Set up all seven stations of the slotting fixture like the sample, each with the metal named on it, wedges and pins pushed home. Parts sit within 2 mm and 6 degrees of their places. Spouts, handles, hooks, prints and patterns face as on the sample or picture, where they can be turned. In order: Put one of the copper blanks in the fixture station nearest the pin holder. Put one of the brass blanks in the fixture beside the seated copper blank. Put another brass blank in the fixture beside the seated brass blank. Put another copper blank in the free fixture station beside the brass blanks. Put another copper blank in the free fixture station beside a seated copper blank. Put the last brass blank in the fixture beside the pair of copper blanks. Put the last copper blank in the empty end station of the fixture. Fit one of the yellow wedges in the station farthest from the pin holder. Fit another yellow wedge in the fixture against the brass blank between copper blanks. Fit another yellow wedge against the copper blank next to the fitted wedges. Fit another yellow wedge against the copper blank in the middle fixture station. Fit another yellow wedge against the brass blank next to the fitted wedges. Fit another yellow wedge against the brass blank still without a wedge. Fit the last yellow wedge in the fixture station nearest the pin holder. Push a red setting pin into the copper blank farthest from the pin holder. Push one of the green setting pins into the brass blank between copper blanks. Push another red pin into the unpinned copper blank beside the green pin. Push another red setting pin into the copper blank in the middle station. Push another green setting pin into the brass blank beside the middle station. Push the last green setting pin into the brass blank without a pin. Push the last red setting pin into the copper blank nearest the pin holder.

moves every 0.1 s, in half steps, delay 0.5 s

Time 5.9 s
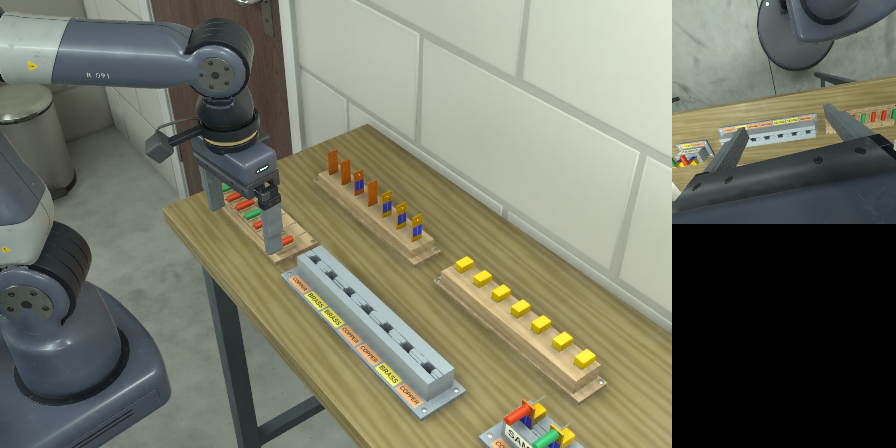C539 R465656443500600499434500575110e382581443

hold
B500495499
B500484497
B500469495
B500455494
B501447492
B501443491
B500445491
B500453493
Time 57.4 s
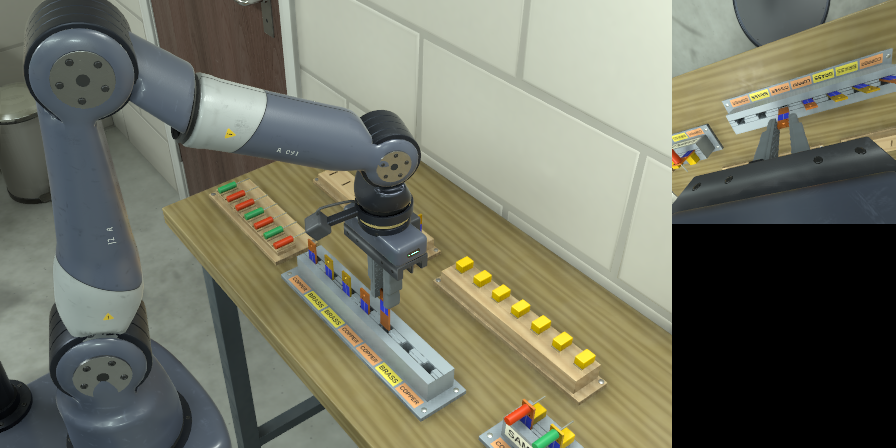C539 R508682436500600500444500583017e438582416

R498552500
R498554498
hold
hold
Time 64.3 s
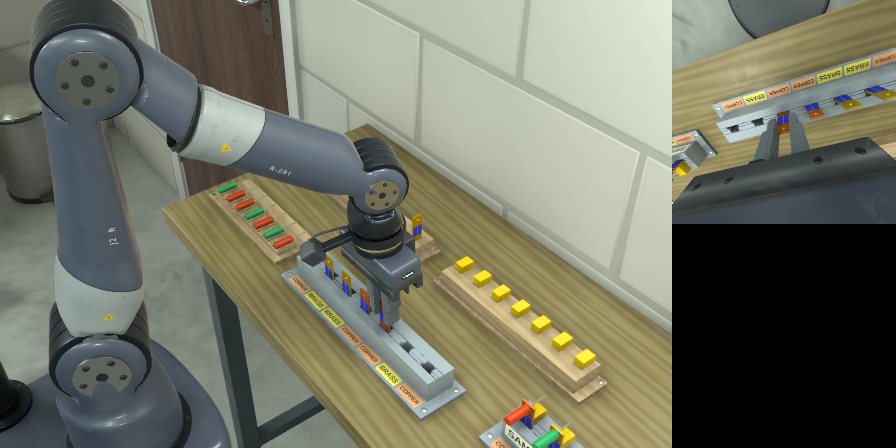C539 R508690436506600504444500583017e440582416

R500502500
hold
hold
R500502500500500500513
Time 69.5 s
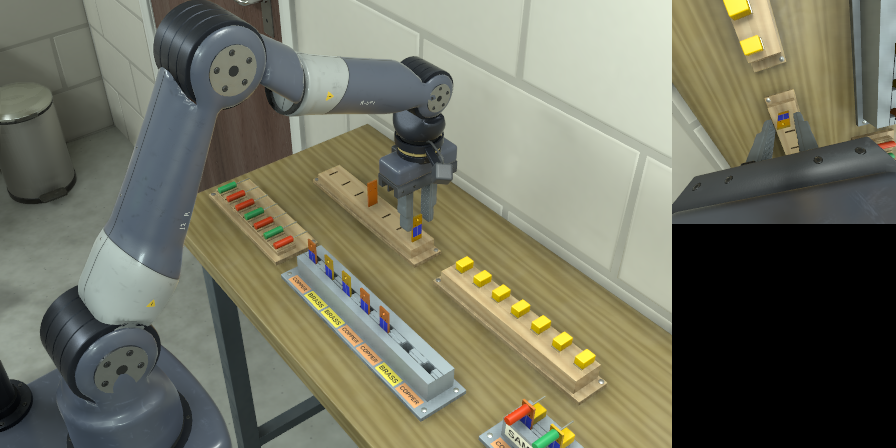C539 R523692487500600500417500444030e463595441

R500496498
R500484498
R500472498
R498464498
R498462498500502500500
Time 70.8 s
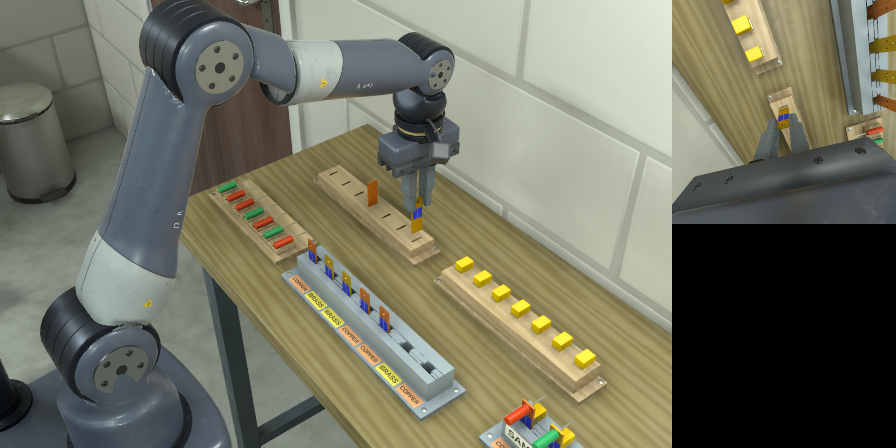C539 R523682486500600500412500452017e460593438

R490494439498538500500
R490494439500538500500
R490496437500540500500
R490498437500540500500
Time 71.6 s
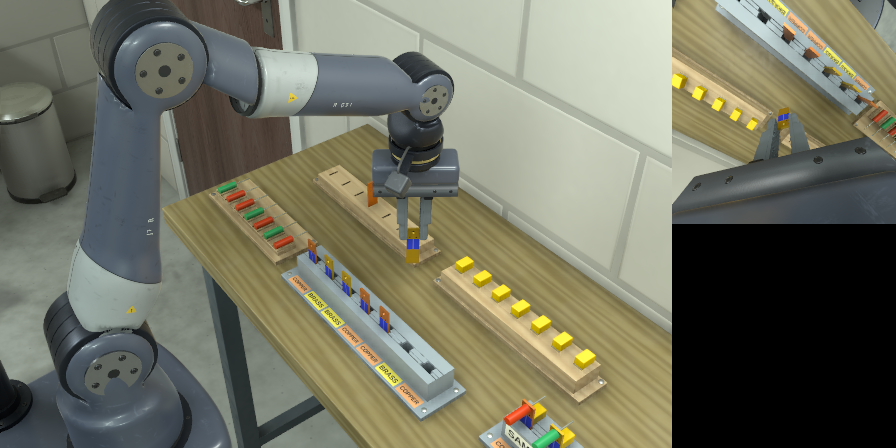C539 R519678461499600500400499509017e451586425

R490500439500540500500
R491502441500540500500
R492504447498538500500
R494504456498538500500
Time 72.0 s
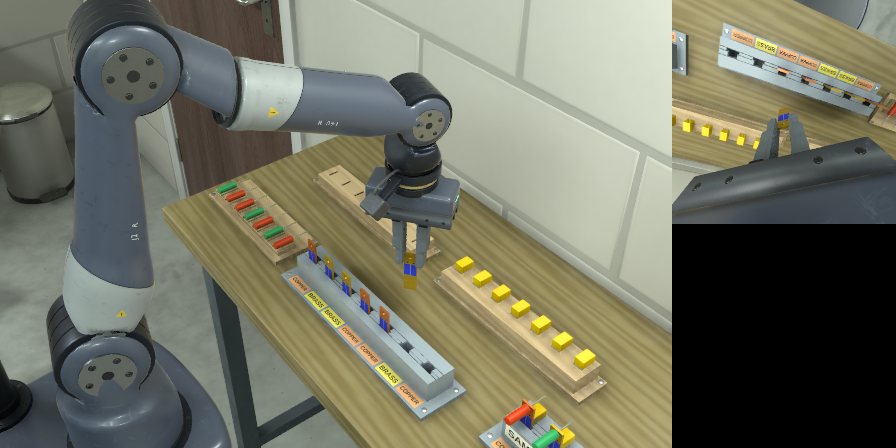C539 R517678448500600500407500538017e446584420

R494506469500536500500
R496506480500530500500
R499508492500518500500
R500508498
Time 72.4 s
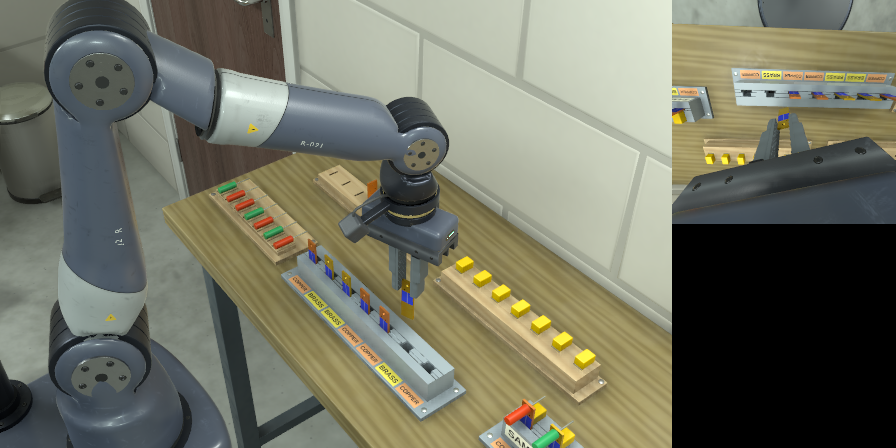C539 R515678435500600501423499563017e442583416

R500506500
hold
hold
hold
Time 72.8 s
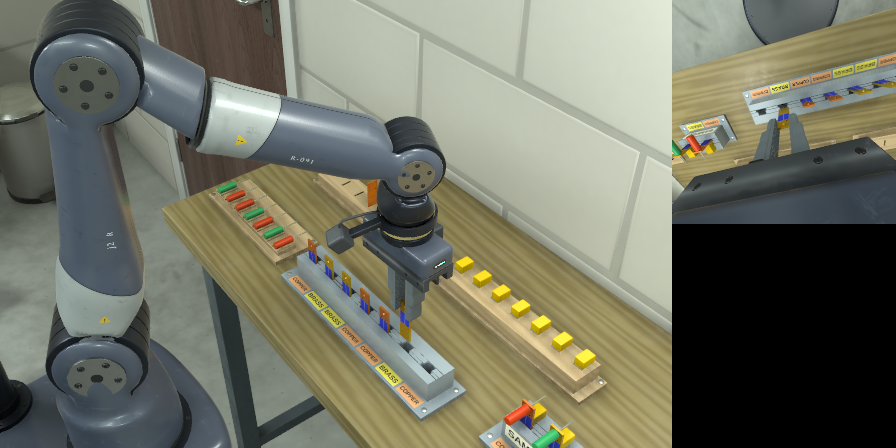C539 R514679427500600500442500581017e441582414

hold
R498500498
R498502498
R498506498
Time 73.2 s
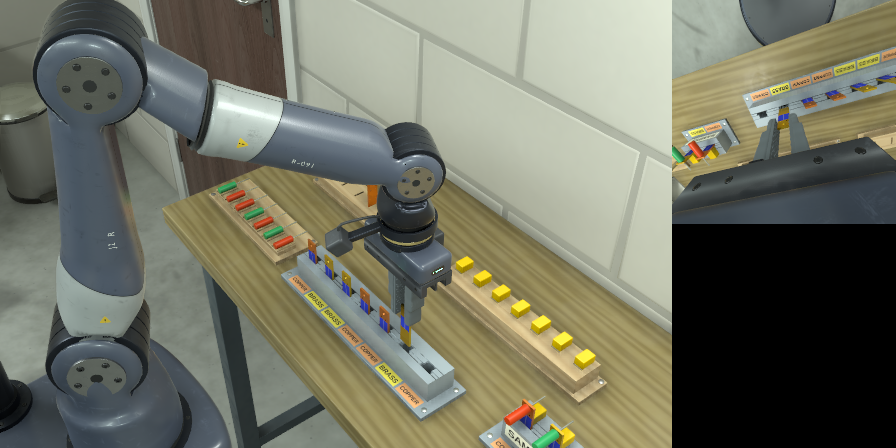C539 R514681427500600500444500583017e441582415

R500510500
R500512500
R500514500
R500518498
R500522500
R500524500
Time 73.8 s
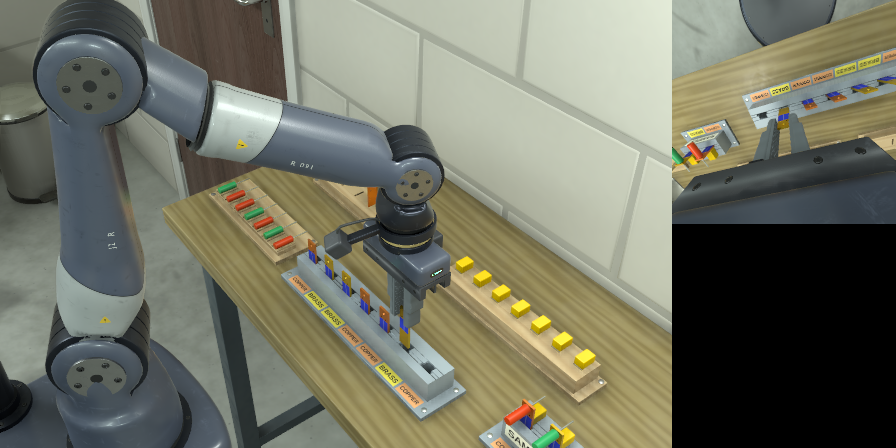C539 R514682427500600500444500583017e441582415

R500522500
R500518498
R500512498
R500506500
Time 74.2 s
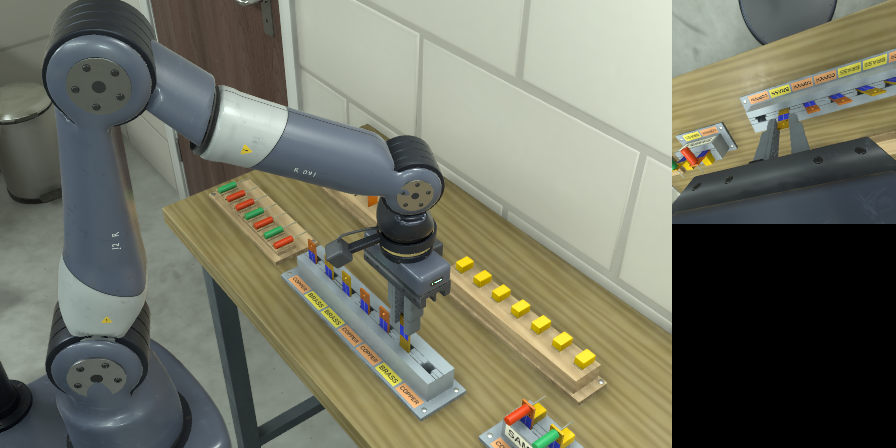C539 R514685427500600501444499583017e443583415

hold
hold
R500500498500500500513
hold
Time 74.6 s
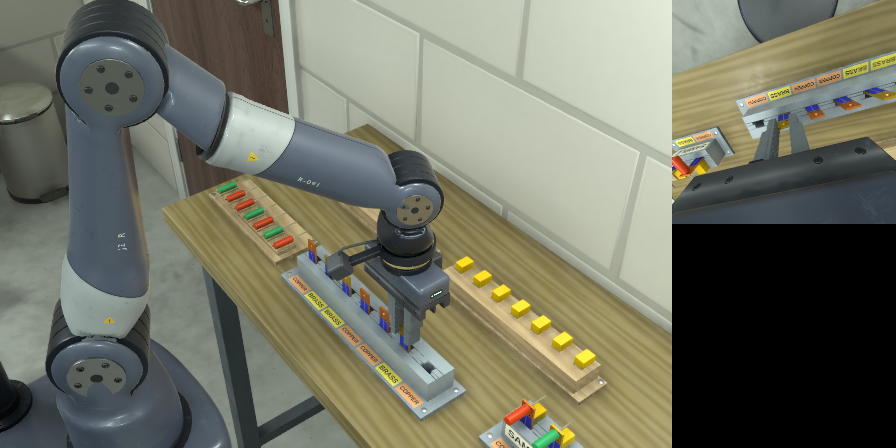C539 R514690427500600501444499583017e446583415

hold
hold
R498498500
R498484500
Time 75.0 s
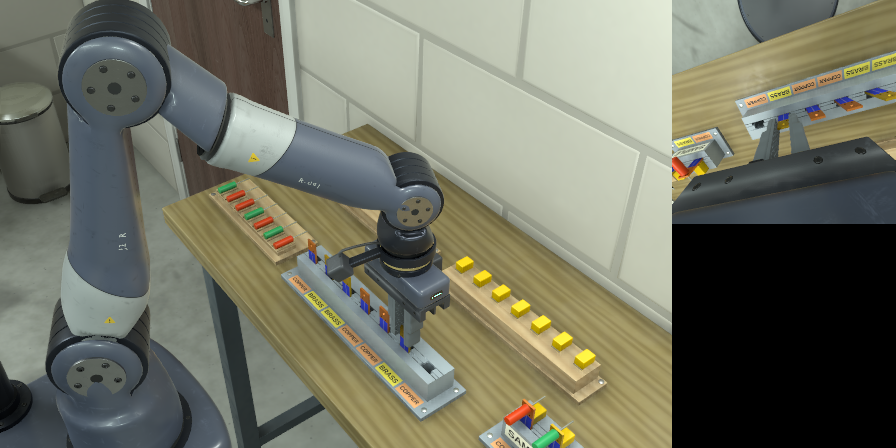C539 R514690427500600500444500583017e446584415

R500470502500502500500
R500466510500514500500
R498470521500526500500
R496476544500534500500
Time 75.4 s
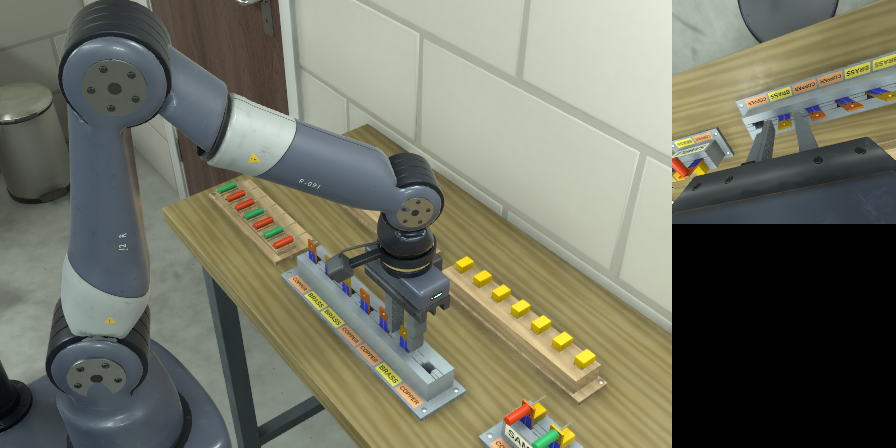C539 R514690427500600500444500583030e446584415

R493482562500536500500
R494488576500538500500
R493490583500538500500
R492494585500540500500
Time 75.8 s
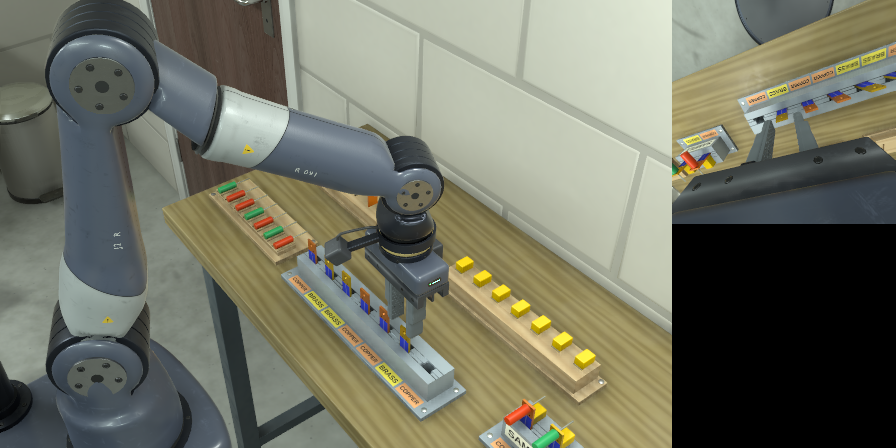C539 R514686428500600500448500585030e444583415

R493496583502540500500
R494500585502540500500
R494502585502538500500
R493502583502538502500
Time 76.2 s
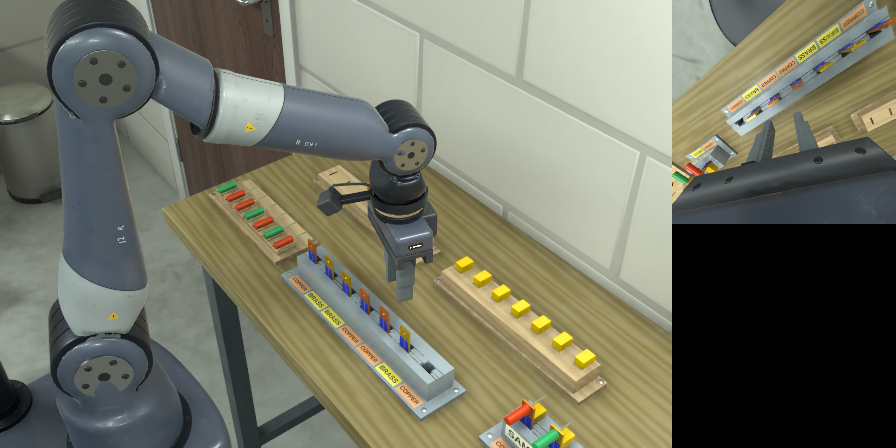C539 R513681440501600500472500596030e442583418

R493504583500540502500
R492506585500540500500
R492506585502540500500
R493506581502538500500
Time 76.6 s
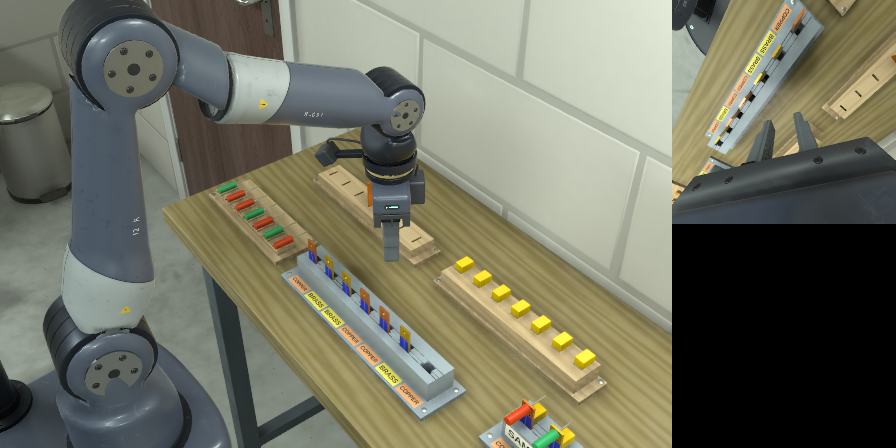C539 R511681461501600499505501600030e445584423

R493508583500538500500
R493508583500538500500
R493510581502540500500
R493512571502540500500
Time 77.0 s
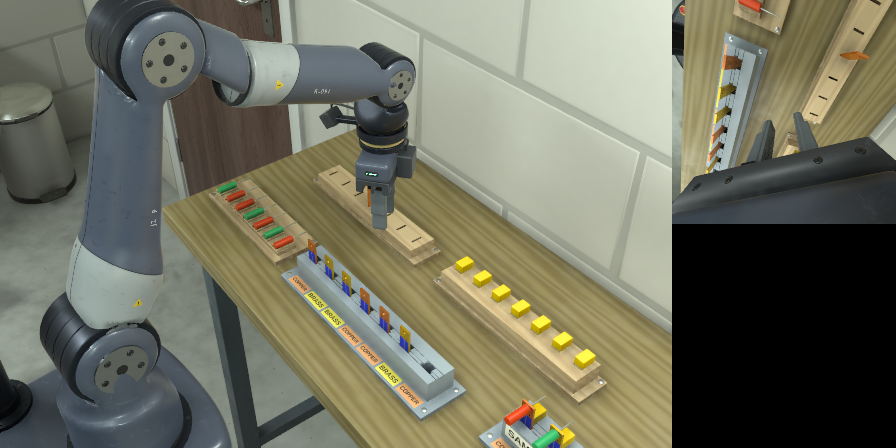C539 R509682480501600499534501594030e449587432

R495514558502538500500
R497516539502536500500
R498518523500530500500
R500518510500518500500
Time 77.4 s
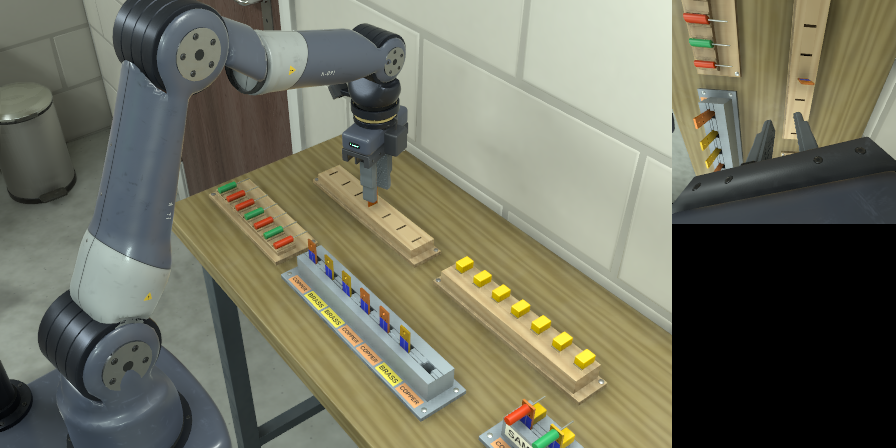C539 R508684498500600499560501580030e453591442

R498518502
R500514498
R499512496
R499508496
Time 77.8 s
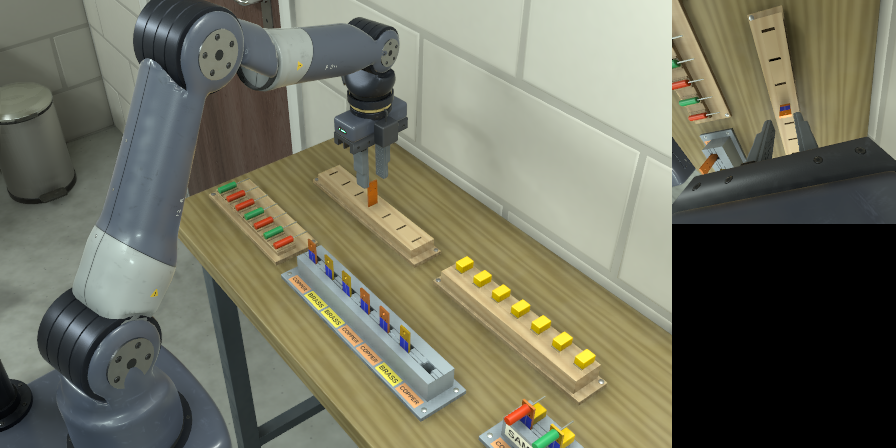C539 R507687510500600499580500560030e456596450

hold
hold
hold
R500498498502500500470
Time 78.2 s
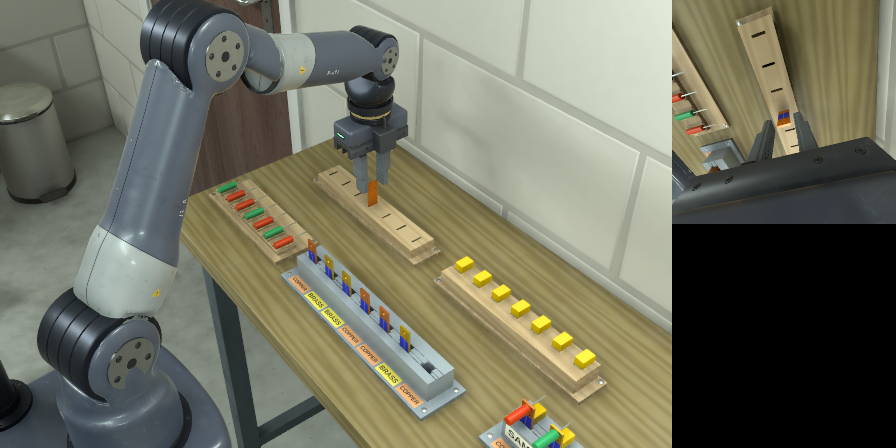C539 R507691511500600499583500556030e457598452

hold
R500498498500500500500
hold
hold
hold
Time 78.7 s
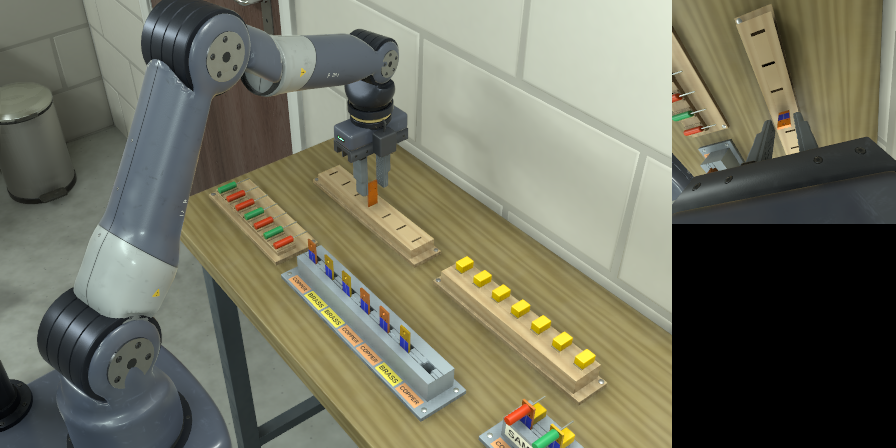C539 R507692511500600499583500556030e458598452

R500492498
R500480498
R500468498
R498462498
R499462492500492500500
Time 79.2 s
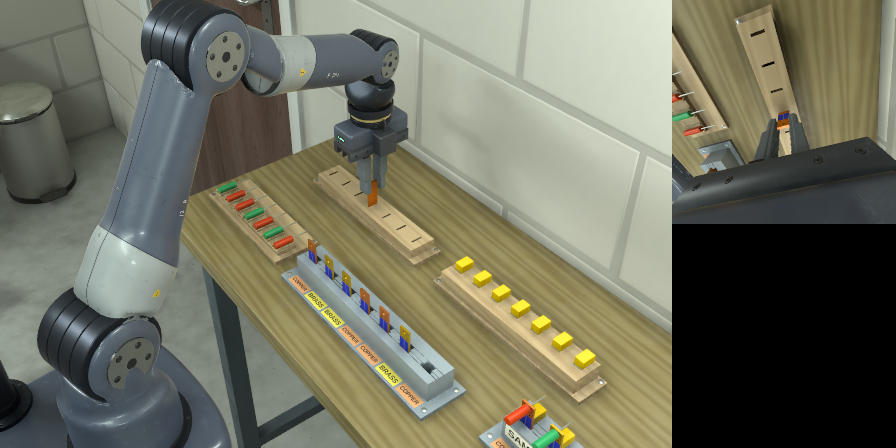C539 R507692511500600499583500556017e458598452

R501468482500480500500
R505474460500470500500
R509480439500464500500
R511484420500462500500
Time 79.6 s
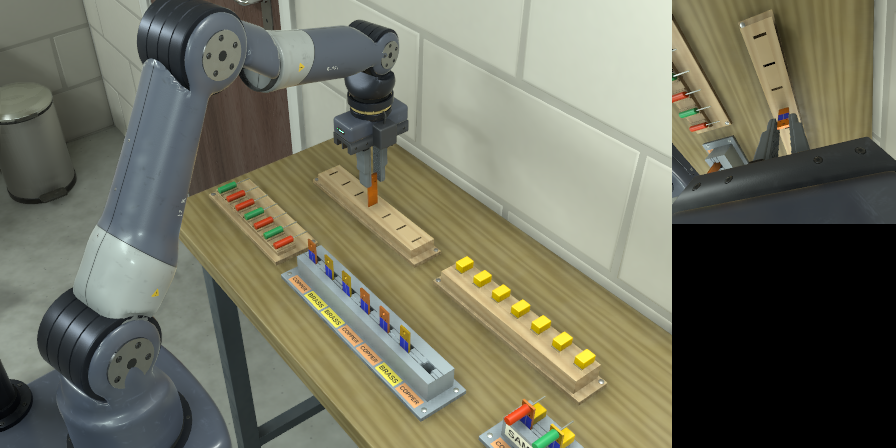C539 R507687511500600499583500556017e457597451

R511488410500462500500
R513490406500462500500
R512494404500462500500
R512496404498462500500
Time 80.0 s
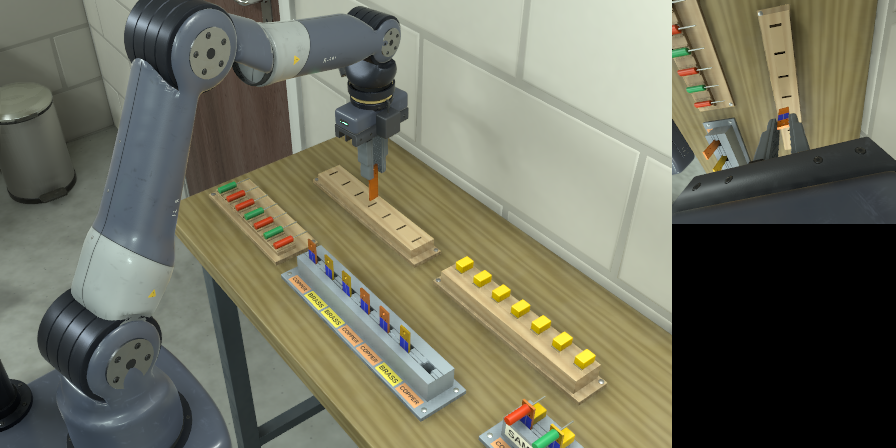C539 R507681505501600499572500569017e455594447

R512496404498460500500
R512496404500460500500
R512498404500460500500
R513500406498462498500
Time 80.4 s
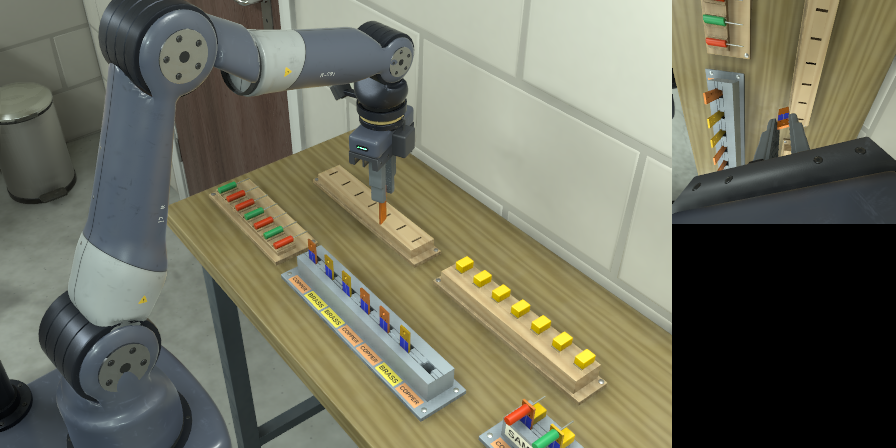C539 R510679488501600500552500585017e451589436

R512500404498462498500
R513500406500460500500
R513502406500460500500
R513502406498462500500
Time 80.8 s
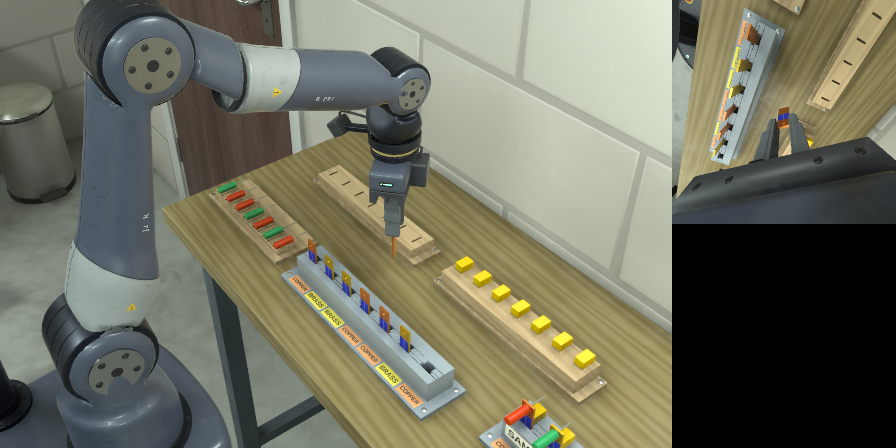C539 R513678465500600500521500598017e448585427

R513502406498460498500
R512504412498460498500
R510504425500462500500
R507506442500462500500
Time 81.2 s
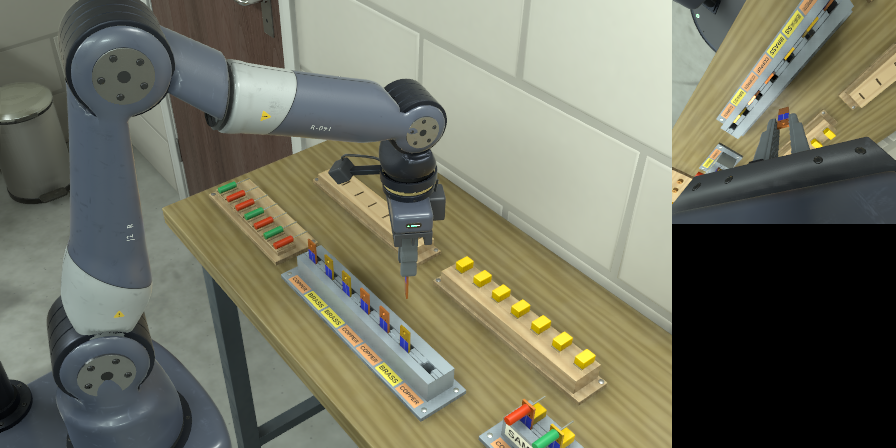C539 R517678445500600501492499600017e445584420

R505508462498466500500
R503508481498474500500
R501508494
R500506498
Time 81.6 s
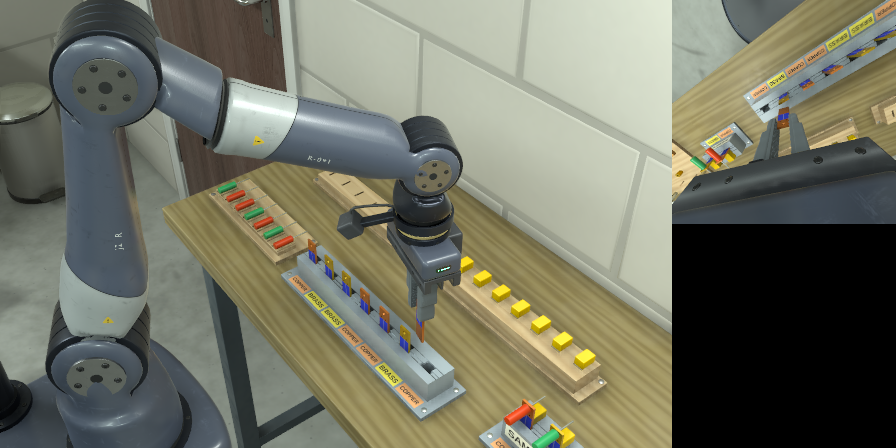C539 R519679425500600500464500593017e445583415

R500504500
hold
hold
hold
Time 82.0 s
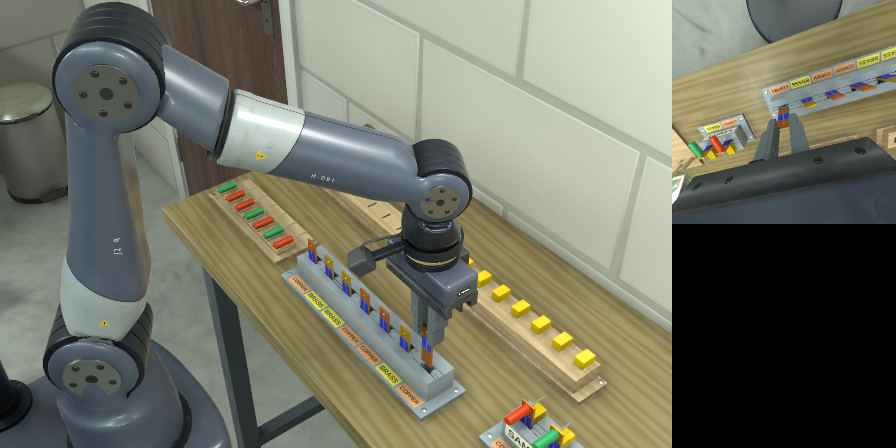C539 R521681418500600500444500583017e446583413

hold
R498500498
R498502498
R498506500
R500512500
R500518500
R500522498
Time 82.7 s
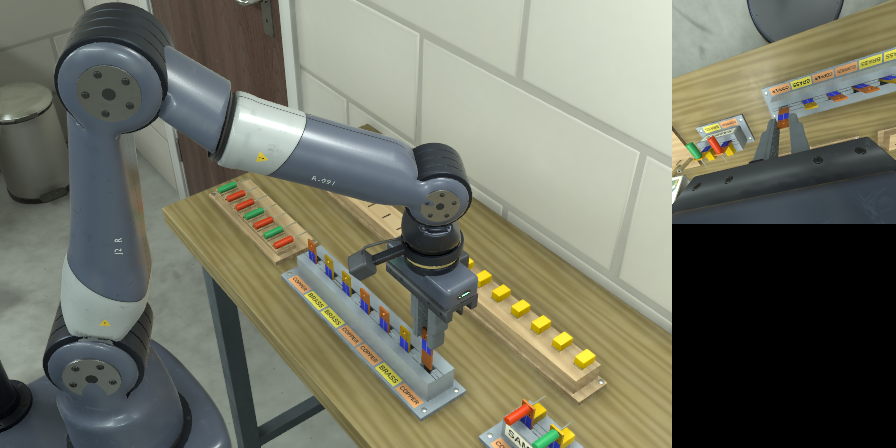C539 R521682418500600500444500583017e447584413

R498524500
R498522500
R500518500
R500512498
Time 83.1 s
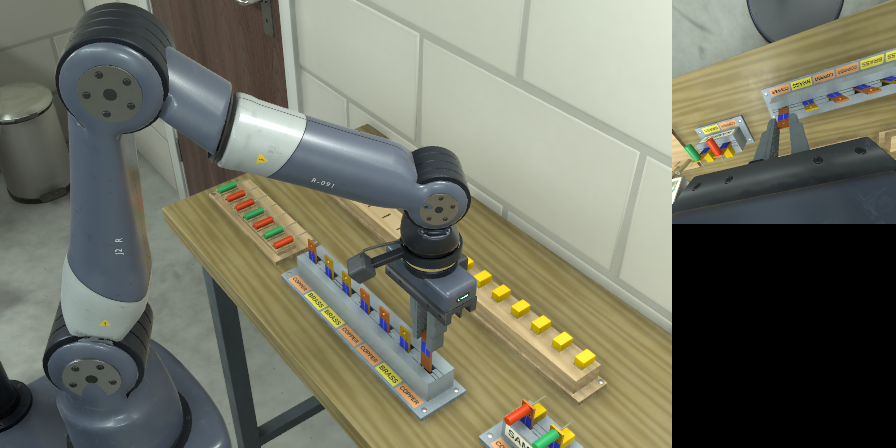C539 R521683418500600500444500583017e447584413

R500506498
R500502500
hold
hold
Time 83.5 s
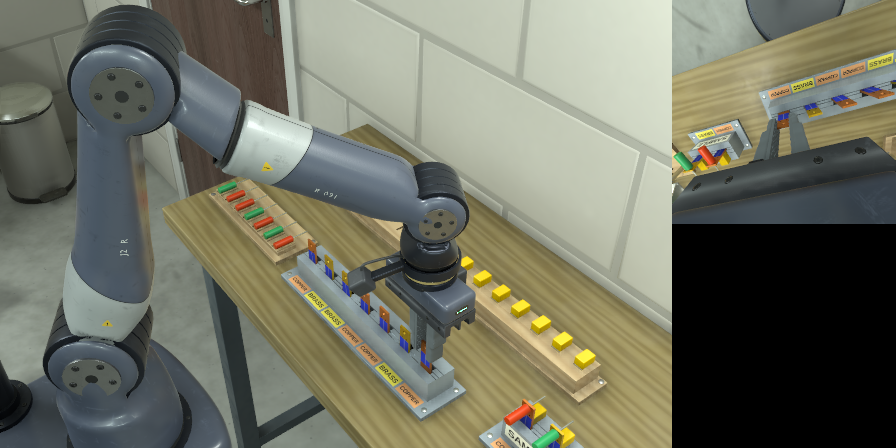C539 R520688418500600500444500583017e450584413

R498500500500500500510
R498500500500500500509
hold
R500498498
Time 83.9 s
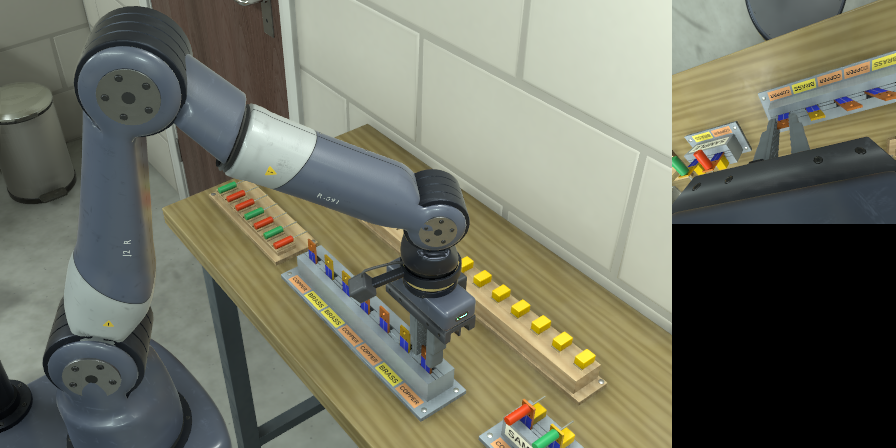C539 R521690418500600500444500583017e451585413

R500496498
R500484500
R502470500
R510466500
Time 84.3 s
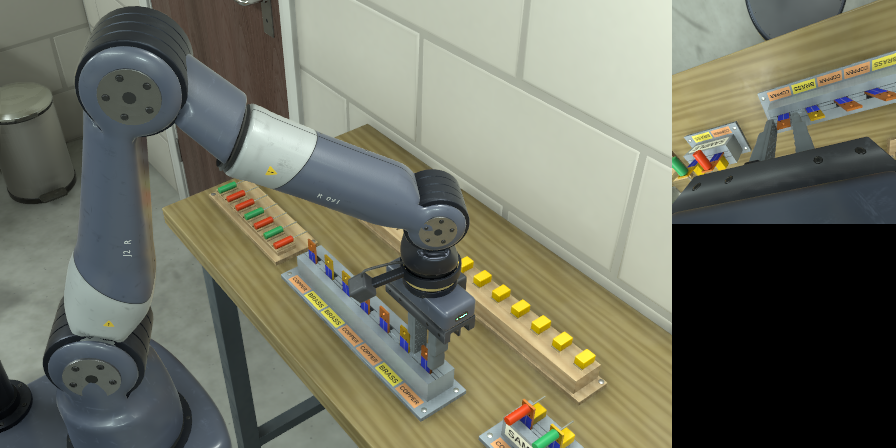C539 R520690418500600500444500583024e451585413

R524470499
R547482501
R568492503
R584502504
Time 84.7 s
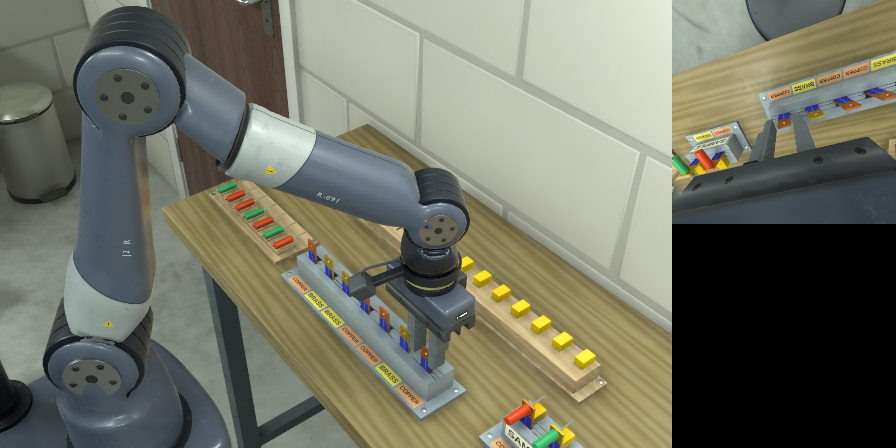C539 R521689418500600500444500583026e450585413

R592508503
R592514503
R592516503
R593520505
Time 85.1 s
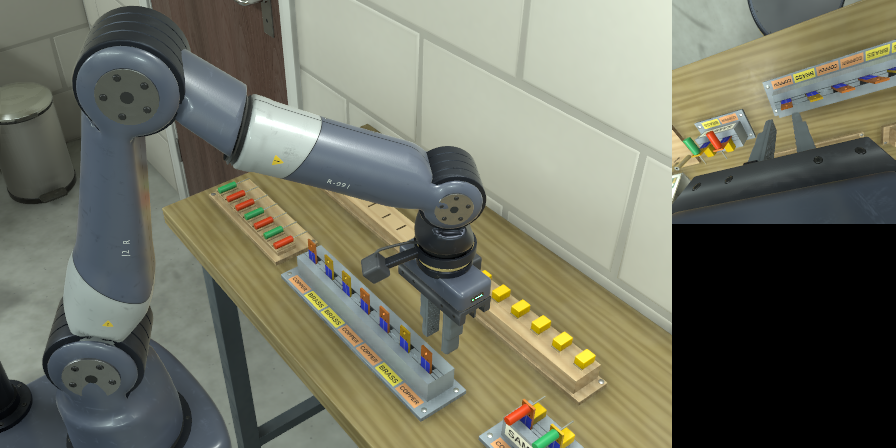C539 R526683419500600500444500583026e452585413

R590522503
R582524503
R565524502
R545524502
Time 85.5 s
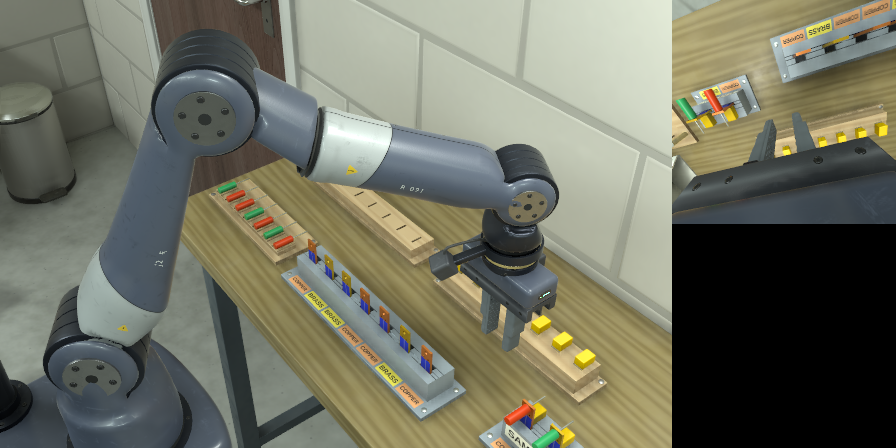C539 R543684420499600500444500583026e469593414

R527522501
R510520500
R502518500
R498514500
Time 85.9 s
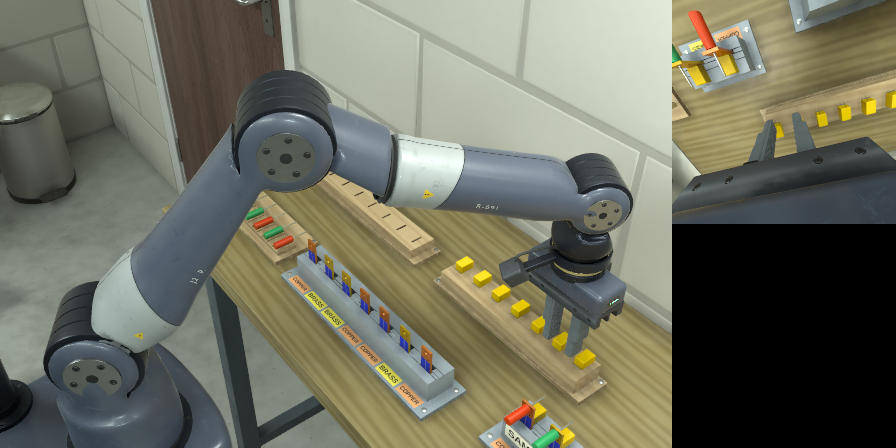C539 R565689421499600500444500583026e485605415

R498510500
R498506500
hold
hold
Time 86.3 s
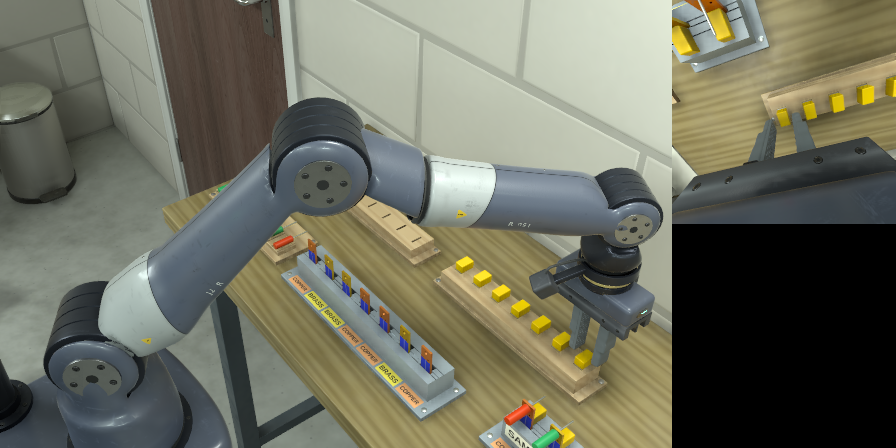C539 R572694421499600500444500583026e492612415

hold
hold
hold
R496498501
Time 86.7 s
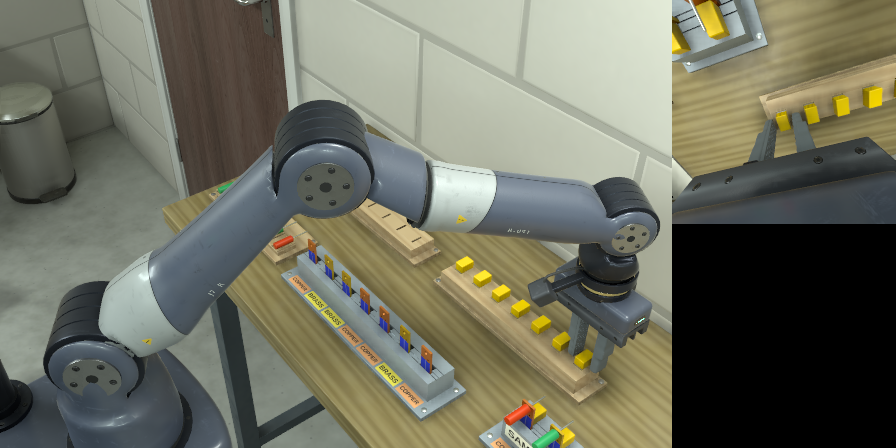C539 R572697421500600500444500583026e492613415

hold
hold
hold
R498498498500500500474
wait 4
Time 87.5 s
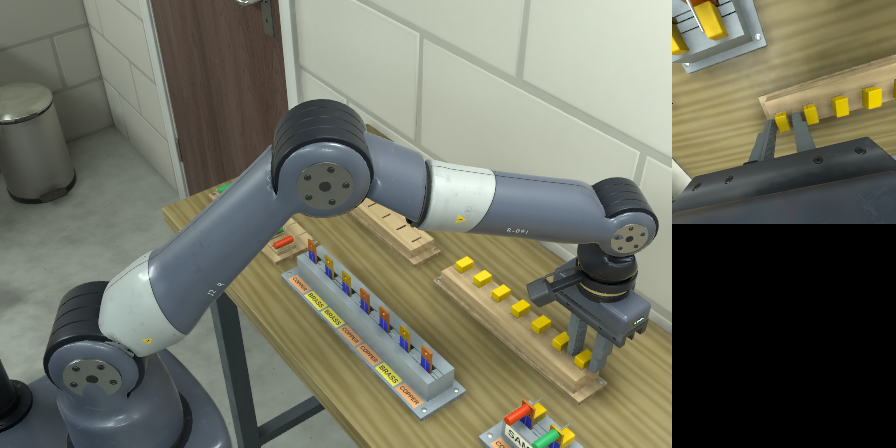C539 R572697422500600500444500583026e492612415

hold
R498490500
R498478500
R498468500
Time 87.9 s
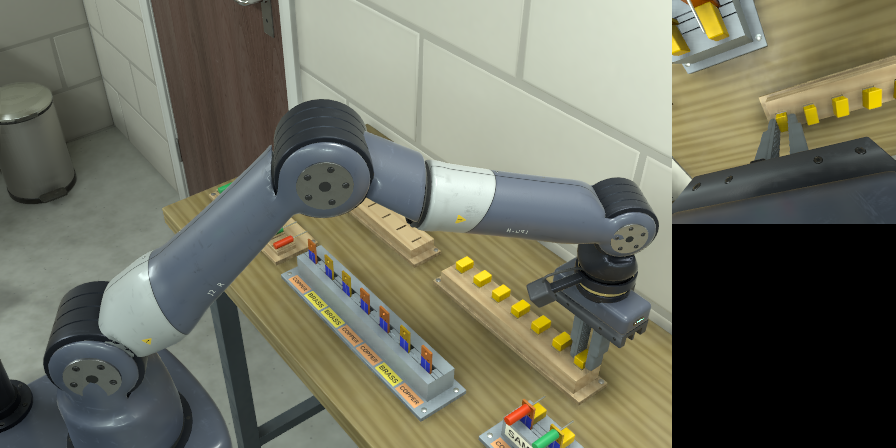C539 R572697421500600500444500583014e492612415

R500462500
R492462500
R479470498
R455476500
R429482499
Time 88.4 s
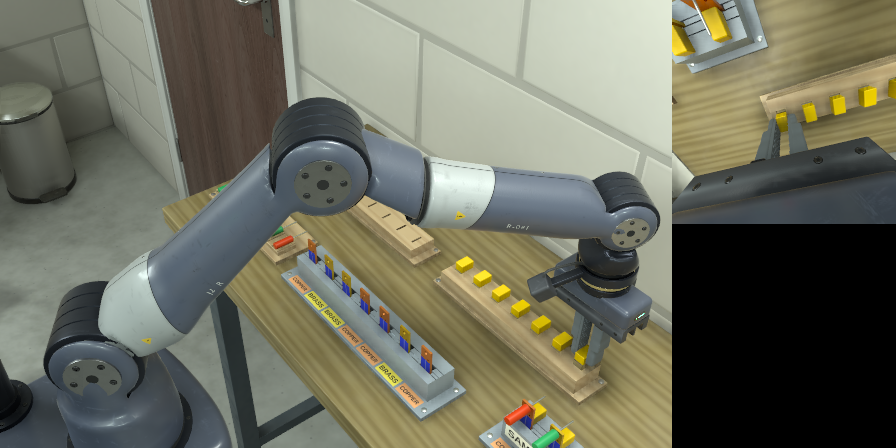C539 R572694421500600500444500583014e492612415

R407486501
R394492500
R390496500
R390498500
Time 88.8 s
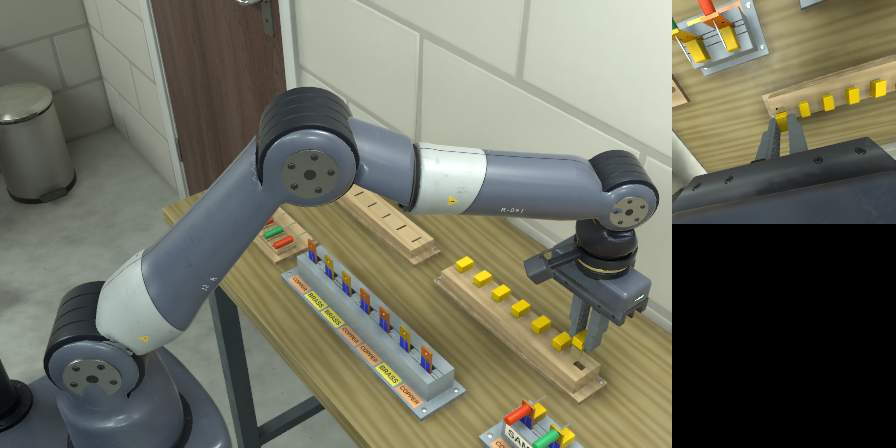C539 R569688421500600500444500583014e489609415

R398500501
R413502500
R433504501
R457504500
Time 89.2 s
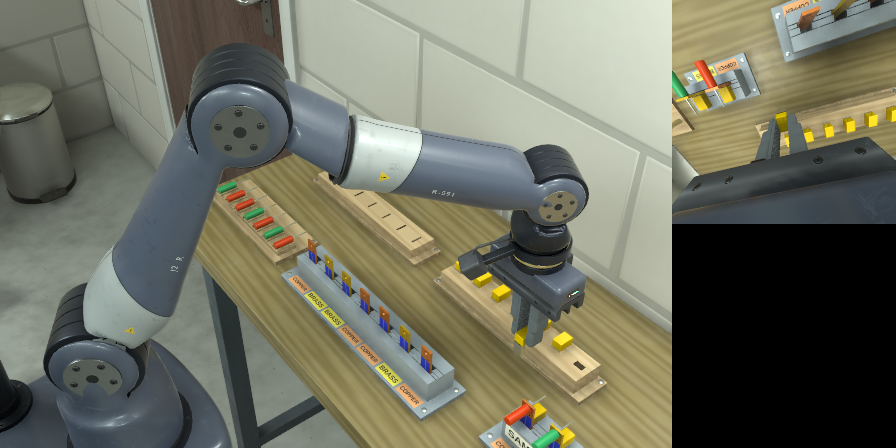C539 R549686421500600500444500583014e473596415

R478506500
R490510500
R498508498
hold
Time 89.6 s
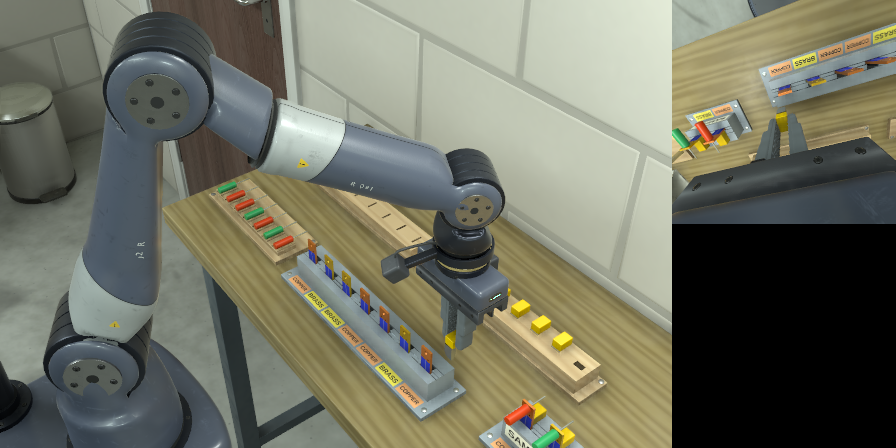C539 R528686421500600500444500583014e456587414

R500500500
hold
hold
hold
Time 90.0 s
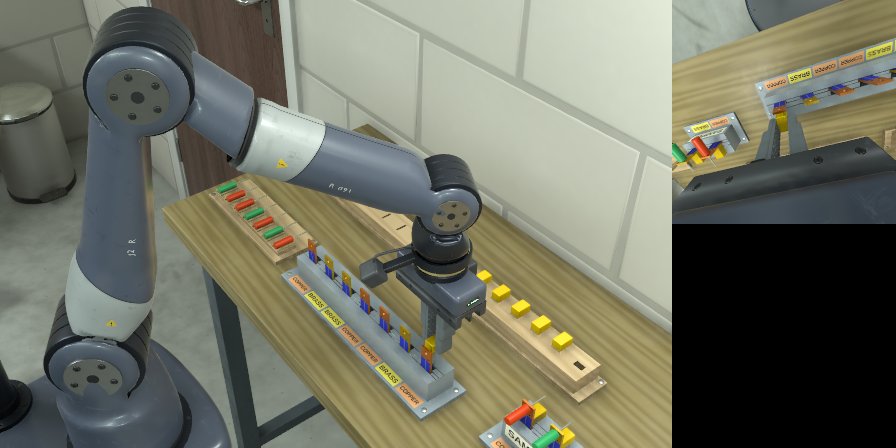C539 R524688421500600500444500583014e452585414

hold
hold
R502500500
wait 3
R498502498
R497504496
R500508498
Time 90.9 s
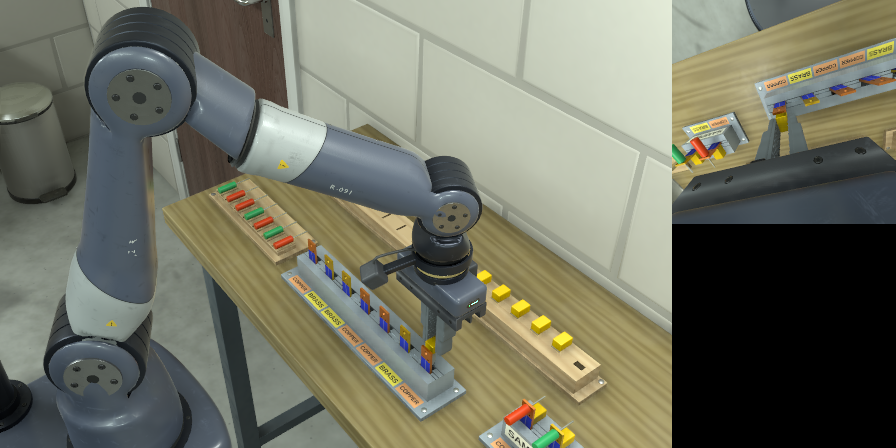C539 R524688421500600500444500583014e453585414

R500512500
R500516500
R500520500
R500522500
R500522500
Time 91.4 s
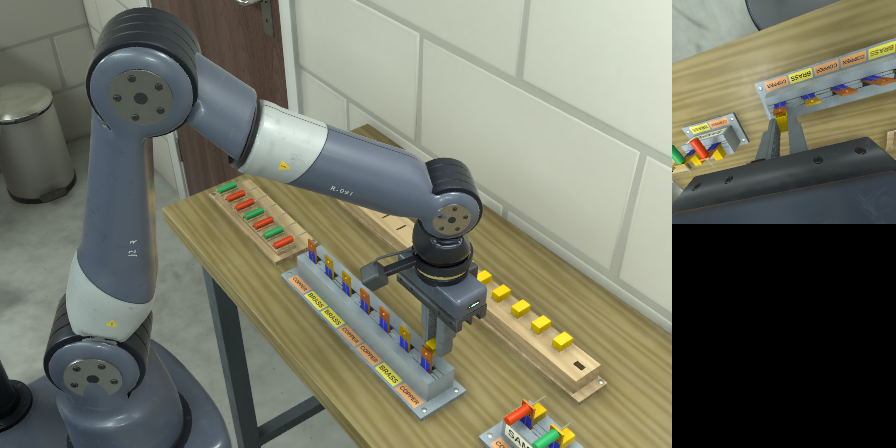C539 R524689421500600500444500583014e453586414

R500522500
R500522500
R502526500
R502530500
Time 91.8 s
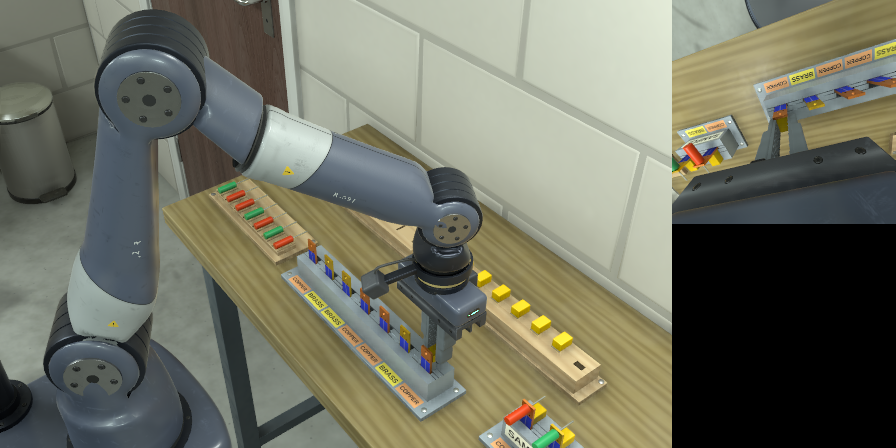C539 R524692421499600500444500583014e455586414

hold
hold
R502520500
R502508500
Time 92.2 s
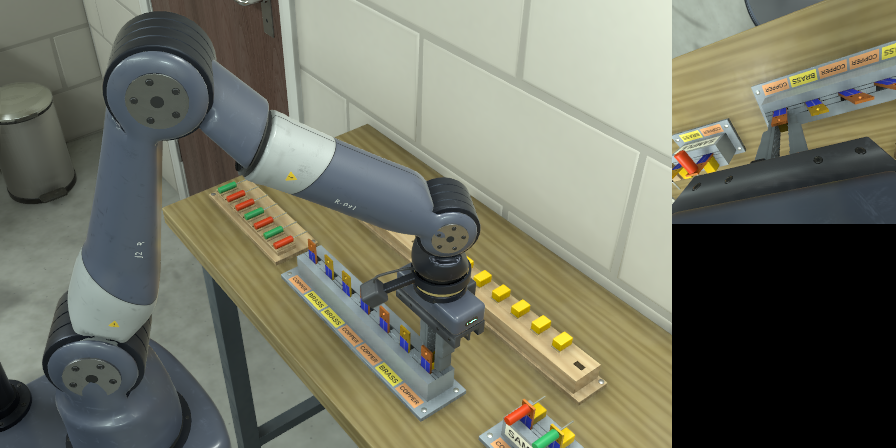C539 R524695421500600500444500583014e457587414

R502502500
R502496500
hold
hold
R502496500500500498511
